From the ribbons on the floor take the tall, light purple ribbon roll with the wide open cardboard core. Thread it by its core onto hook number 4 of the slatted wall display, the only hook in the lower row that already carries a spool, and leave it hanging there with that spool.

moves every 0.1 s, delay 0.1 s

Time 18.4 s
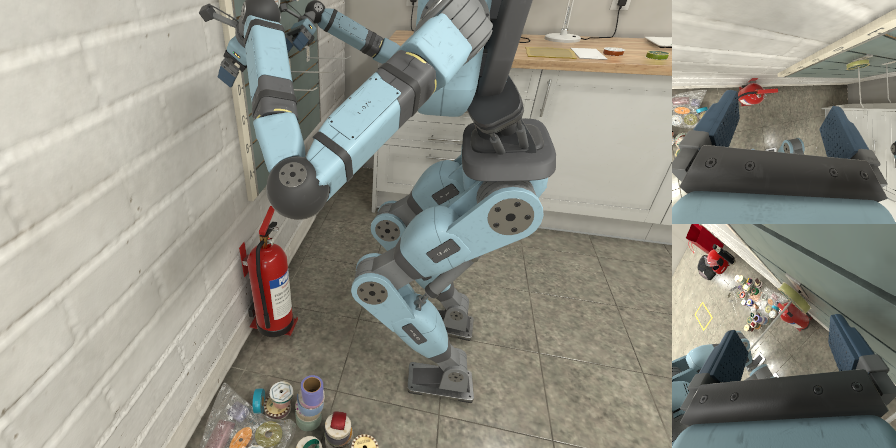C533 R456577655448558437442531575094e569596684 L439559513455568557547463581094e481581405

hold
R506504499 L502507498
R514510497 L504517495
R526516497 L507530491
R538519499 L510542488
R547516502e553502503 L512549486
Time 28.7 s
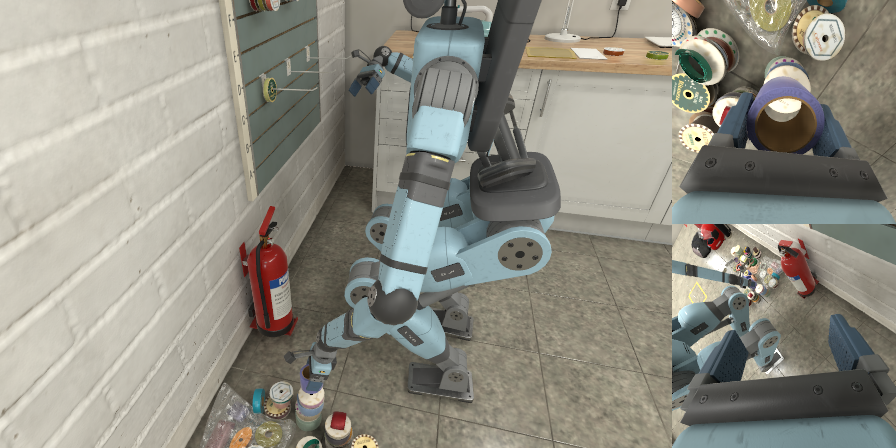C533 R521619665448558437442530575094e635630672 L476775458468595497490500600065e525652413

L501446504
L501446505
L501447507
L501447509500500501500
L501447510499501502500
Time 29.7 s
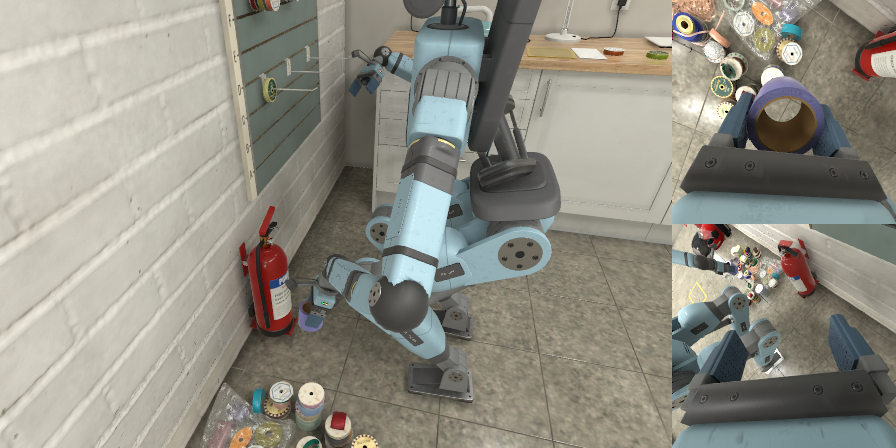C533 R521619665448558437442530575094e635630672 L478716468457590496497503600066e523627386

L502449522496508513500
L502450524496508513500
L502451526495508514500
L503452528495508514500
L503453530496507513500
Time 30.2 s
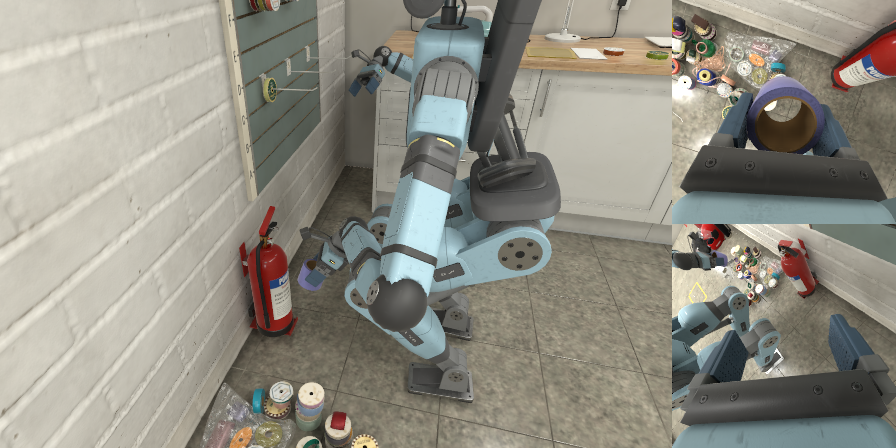C533 R521619665448558437442530575094e635630672 L479688480436577497510512599066e522626385

L504454533496507513500
L505456535496508514500
L505457537496508514500
L506460538496508513500
L506461540496508513500
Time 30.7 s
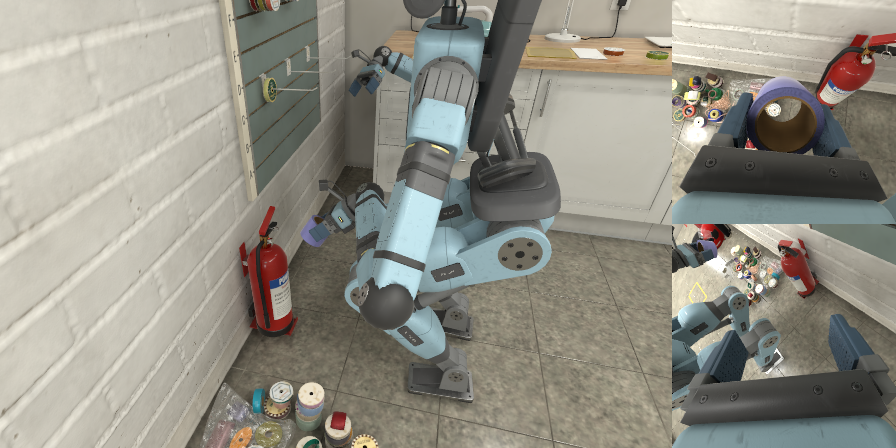C533 R521619665448558437442530575094e635630672 L483664499419559503520523595066e519636395

L507462542496508514500
L507464543496508514500
L508466544496507513500
L508468545496507513500
L509470547495508513500e493520550
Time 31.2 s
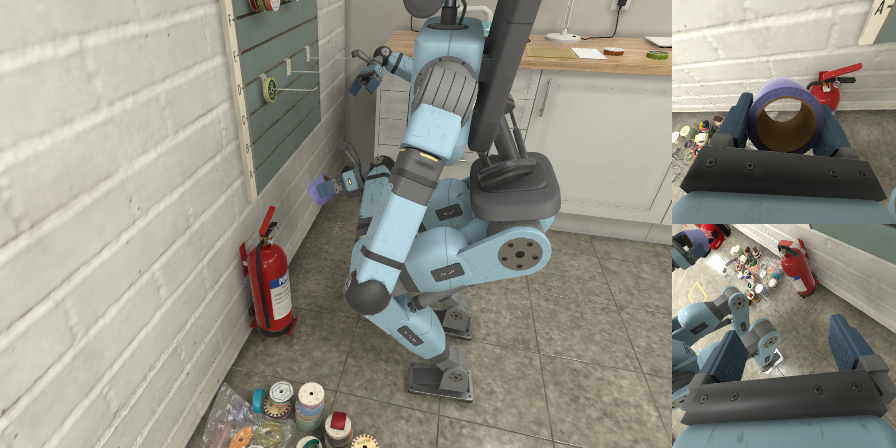C533 R521619665448558437442530575094e635630672 L487644522408537512526536590066e513651418

L510472547495508513500e500520549
L510473548496508513500e496515550
L510475549496508513500e488508550
L510477550496508513500
L511478551496508513500
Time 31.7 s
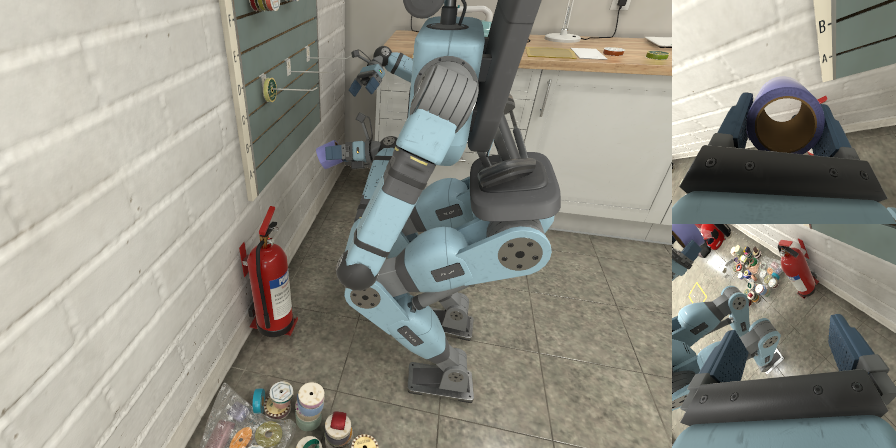C533 R521619665448558437442530575094e635630672 L493629548404515523528550582066e509659447

L511480552496508513500
L511481552496508513500
L511482552496509513500e484490544
L512484552496509513500e482486544
L512486552496508512500e480482545
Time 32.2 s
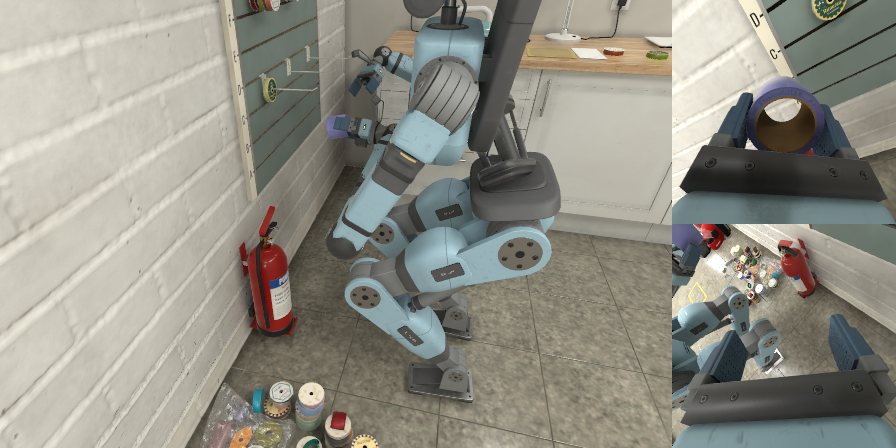C533 R521619665448558437442530575094e635630672 L499618577407493537525563574066e502657473

L512488553496507511500e485482545
L511489552497506508500e495485544
L510490549498504506500
L509492539499503503500
L506495527
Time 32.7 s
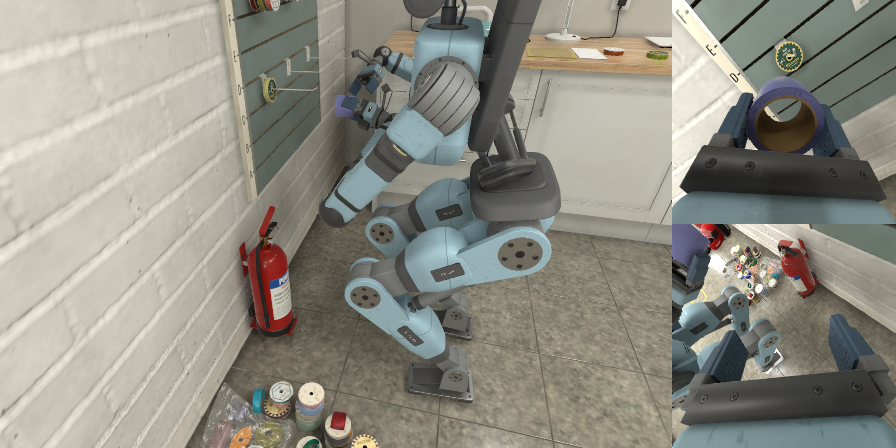C533 R521619665448558437442530575094e635630672 L506611604414480546520571568066e497649498

L502498513
L500500504
hold
hold
hold
L492496506
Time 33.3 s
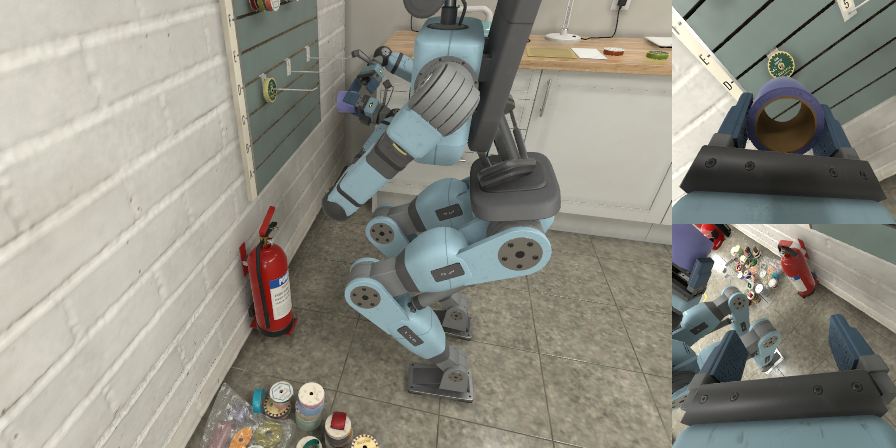C533 R521619665448558437442530575094e635630672 L507610610414480547521571568066e499647504

L484491513
L478487518
L475486519
L470488518
L467492517
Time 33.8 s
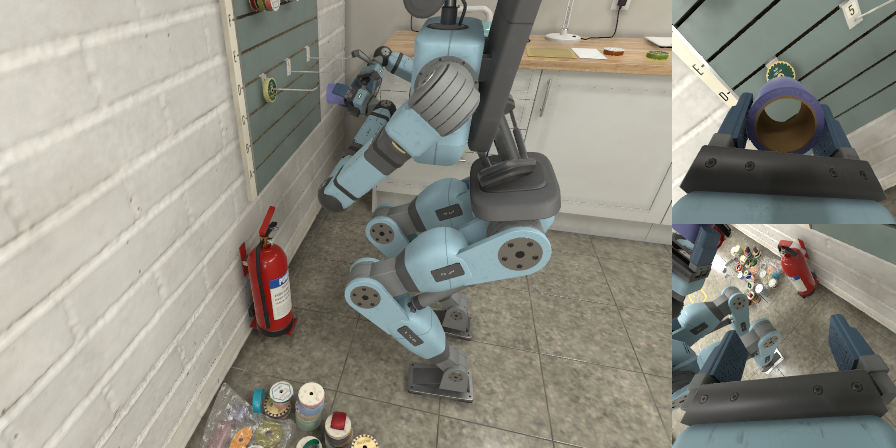C533 R521619665448558437442530575094e635630672 L497605618414480547521570568066e497643509

L466497514
L465501510
L463505508
L464507508
L465510507
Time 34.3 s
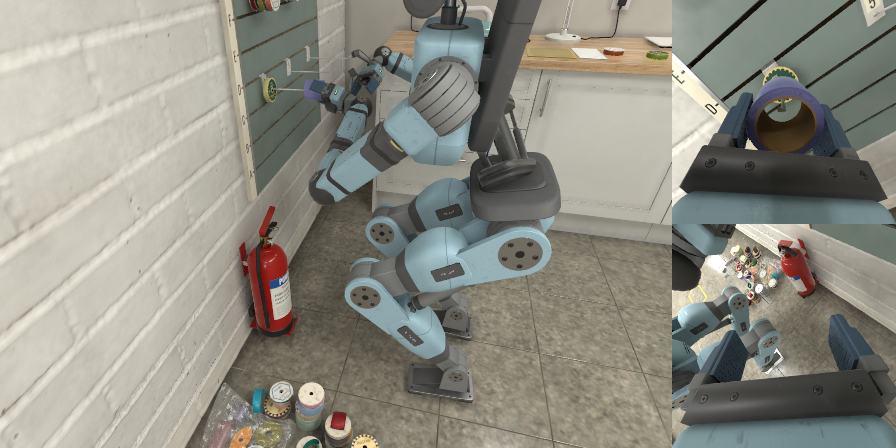C533 R521619665448558437442530575094e635630672 L477605625414480547521570568066e490638510

L466513506e488492496
L470511506
L477508506
L484505506
L491505505
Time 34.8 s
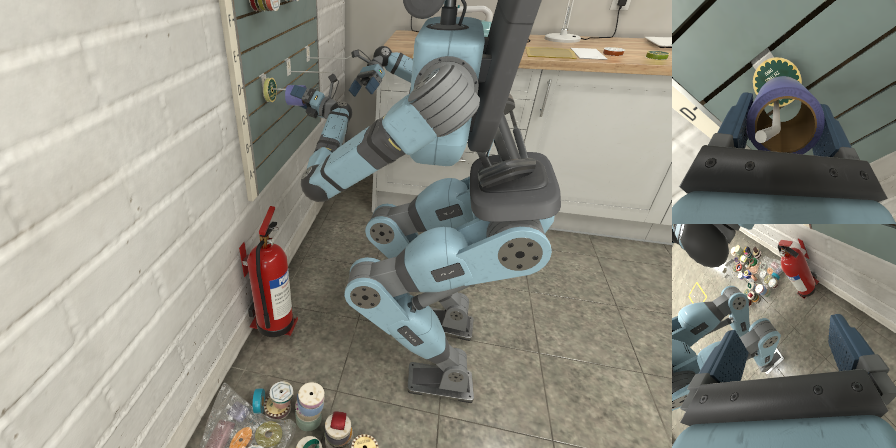C533 R521619665448558437442530575094e635631672 L461610628414480547521570568066e485634509

L496503504
hold
L500502500
hold
L500502500500500500529
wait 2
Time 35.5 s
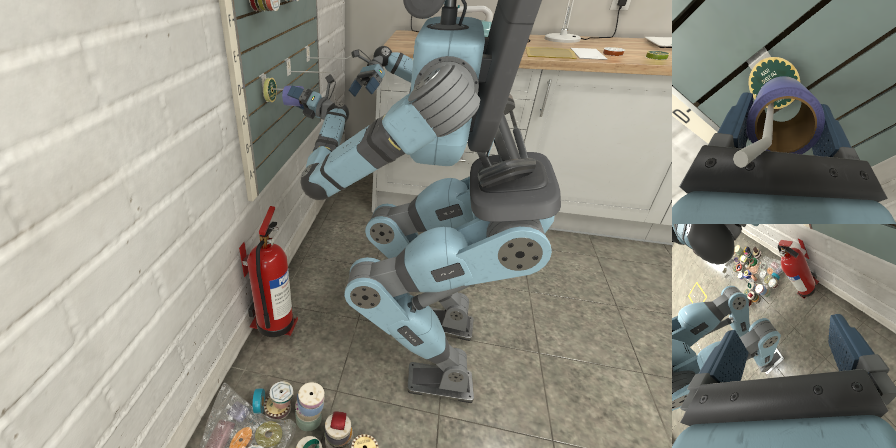C533 R521619665448558437442530575094e635631672 L460610630414480547521570568065e485633510

hold
L502500499
L508500497
L515501494
L525503490
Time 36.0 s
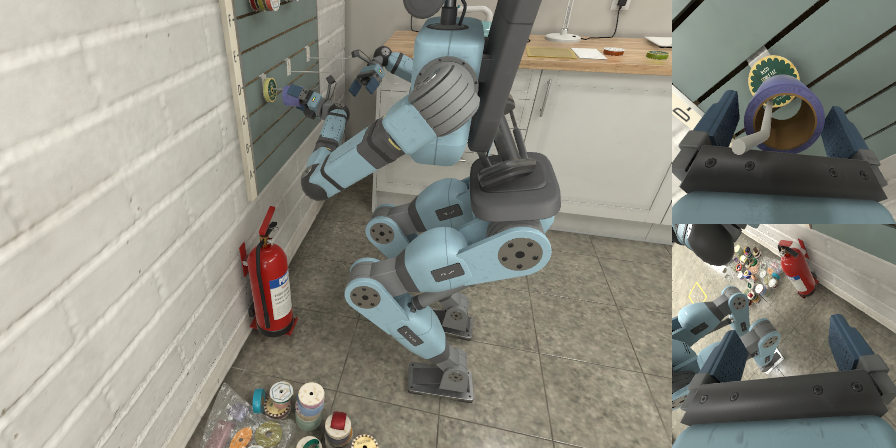C533 R521619665448558437442530575094e635631672 L461611629414480547521570568094e486634509

L533503487
L538503485
L540504484
L538505484
L535504485
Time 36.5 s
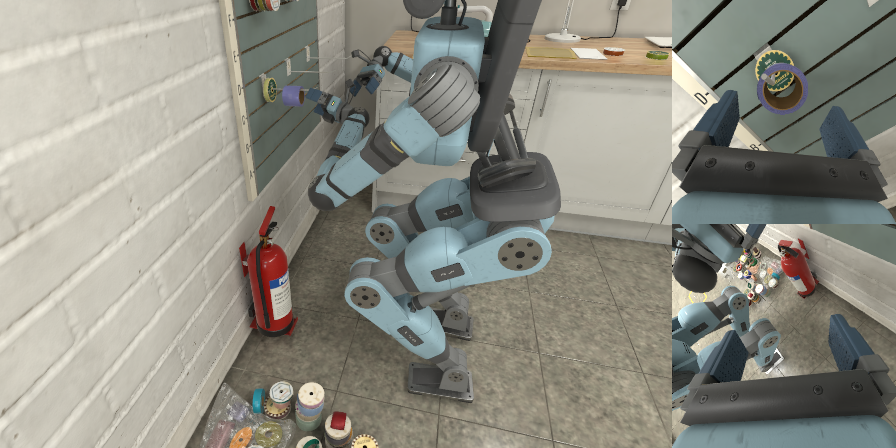C533 R521619665448558437442530575094e635631672 L479613622414480548521570568094e491641505

L527503489
L518502493
L509501497
L503500499
hold
